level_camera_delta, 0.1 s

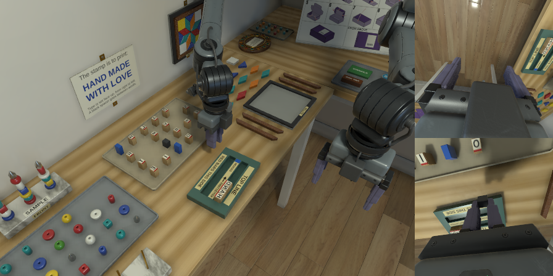R 17 644 626, -1 100 0, 59 1 81, 19. L 266 509 361, 0 100 0, -80 0 60, 94. Base. Camera 725, 0 71 70, 100 1 0

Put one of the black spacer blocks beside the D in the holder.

R516500467500448499492 L500500500 B500500500
